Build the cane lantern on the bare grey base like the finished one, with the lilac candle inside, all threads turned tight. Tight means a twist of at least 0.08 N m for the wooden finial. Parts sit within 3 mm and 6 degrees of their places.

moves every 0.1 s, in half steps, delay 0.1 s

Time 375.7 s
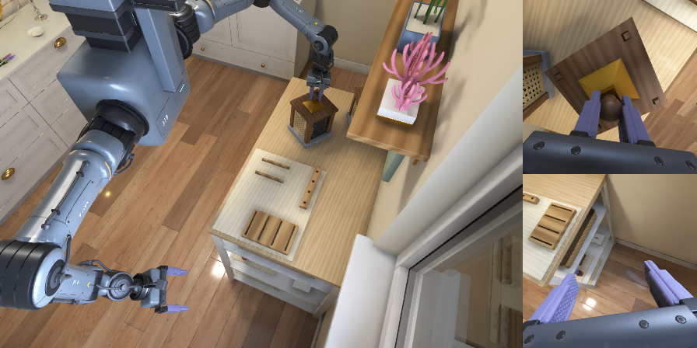C558 R438750305562578511516501401094e406624284 L555755514500600500401500516028e497650542

hold
L500500500500492500500
L500500500500456500500
L499500501500416500500
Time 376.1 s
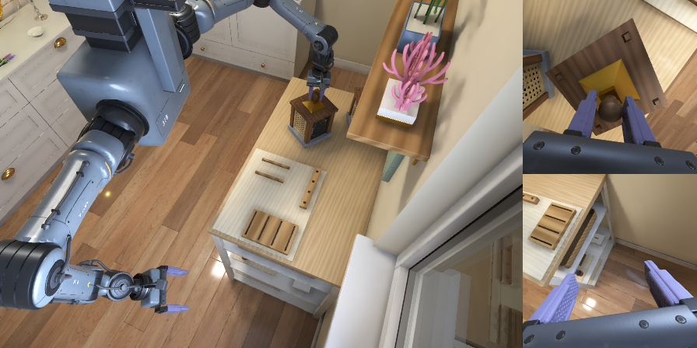C558 R438750305562578511516501401094e406624284 L555755513500600500401500514037e497650542

L499500501500398500500
L500500500500396500500e494506503
L501500499500396500500
L501500499500396500500
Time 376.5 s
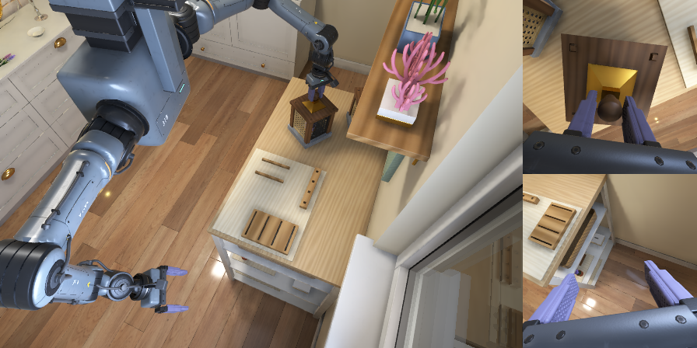C558 R438750305562578511516501401094e406624284 L555755514500600500416500446037e496652543

L500500500500394500500
L500500500500394500500
L500500500500396500500
L499500501500396500500
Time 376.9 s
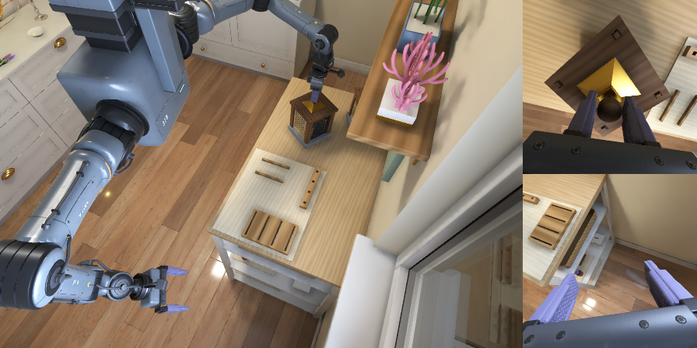C558 R438750305562578511516501401094e406624284 L555755513500600500479500402037e495655543

L501500501500394500500e500502500
L500500500500394500500
L501500499500396500500
L499502501500396500500
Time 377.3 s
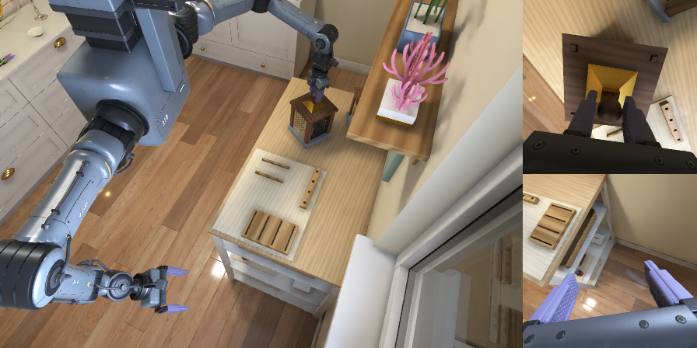C558 R438750305562578511516501401094e406624284 L555755513500600500556499417037e495657544

L500500500500396500500
L500500500500396500500
L500500500500396500500
L500500500499396501500
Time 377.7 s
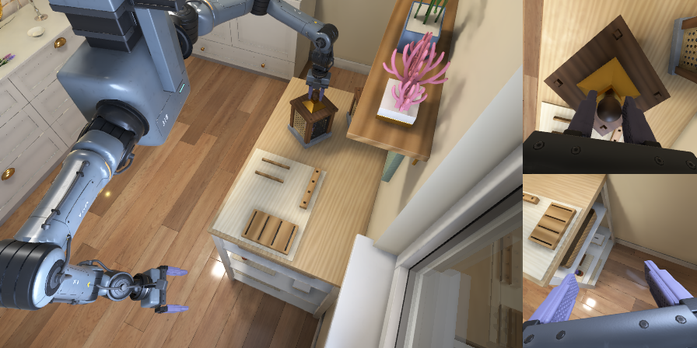C558 R438750305562578511516501401094e406624284 L555755514501600500598499481037e494660544

L500500500499396501500e501504499
L500500500500394500500
L501500499500396500500
L500500500500396500500
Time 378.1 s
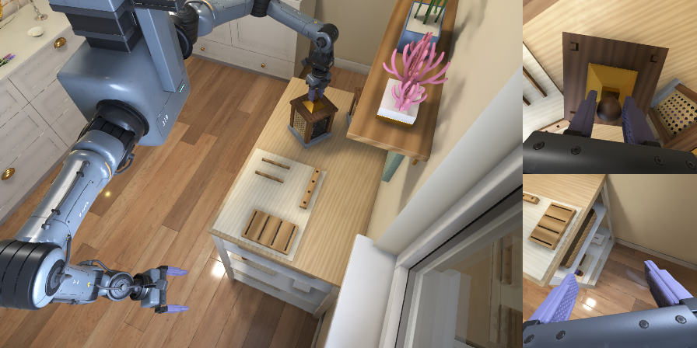C558 R438750305562578511516501401094e406624284 L555755514501600500582500557037e494661544

L500500500500394500500
L500500500500394500500
L500500500500396500500
L499500499499404501500e501502499
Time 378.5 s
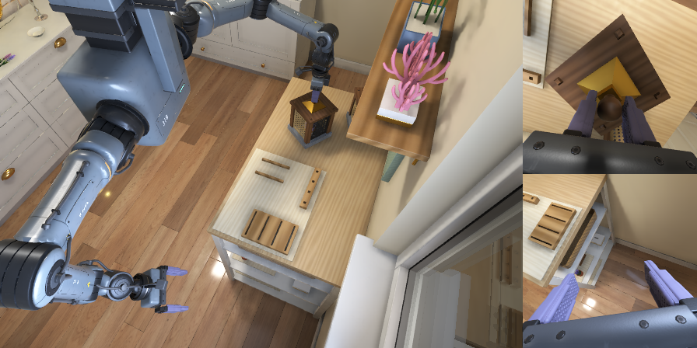C558 R438750305562578511516501401094e406624284 L555755514501600500517500599037e493664544

L500500500499440501500
L500500500500478500500
hold
L500500500500500500483
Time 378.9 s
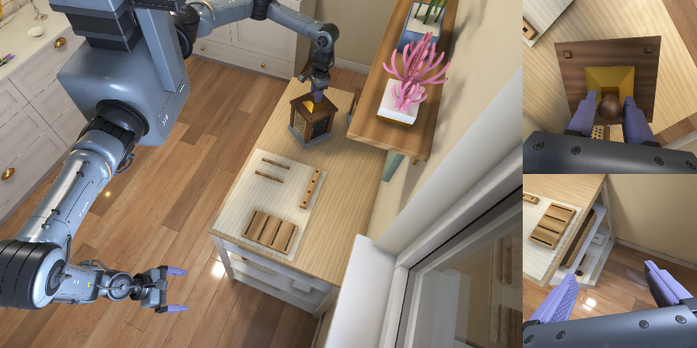C558 R438750305562578511516501401094e406624284 L555755514500600500470500595037e493664544

hold
hold
hold
hold
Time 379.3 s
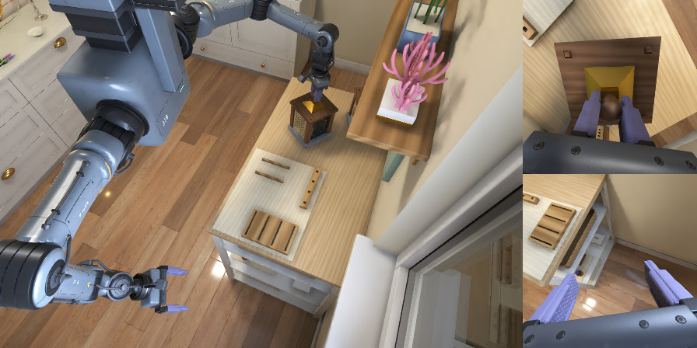C558 R438750305562578511516501401094e406624284 L555755514500600500470500595029e493664544

hold
L500500500500508500492
L500500500500544500500
L500500500500584500500
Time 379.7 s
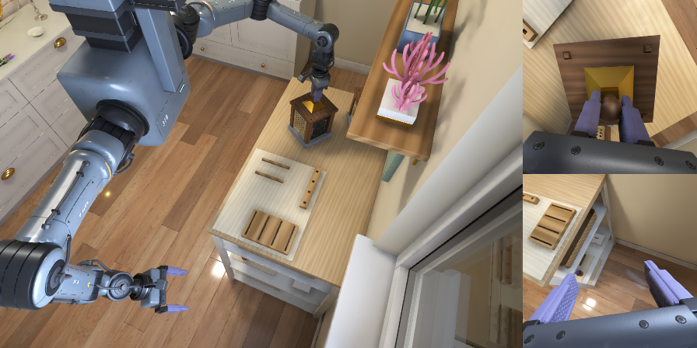C558 R438750305562578511516501401094e406624284 L555755514500600500477500597028e493664544

L500500500500602500500
L500500500500604500500
L500500500500604500500
L500500500500604500500e503486500
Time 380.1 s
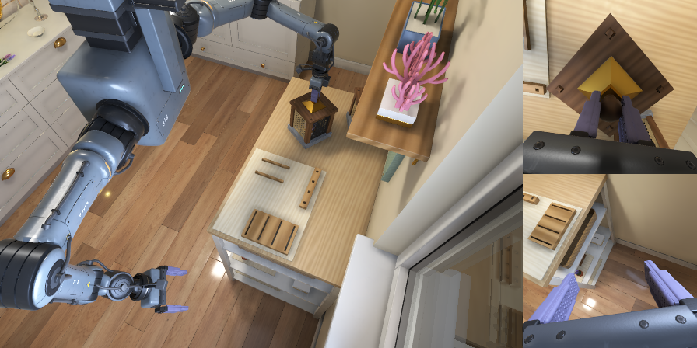C558 R438750305562578511516501401094e406624284 L555755514500600500550500587028e493663544

L500500500500606500500
L500500500500606500500
L500500500500604500500
L500500500500604500500
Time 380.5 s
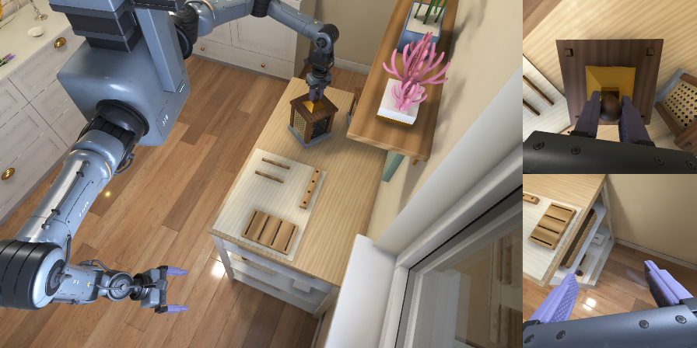C558 R438750305562578511516501401094e406624284 L555755514500600500597500525028e494661544

L500500500500604500500
L500500500500606500500e504486498
L500500500499606499500
L500500500500604500500
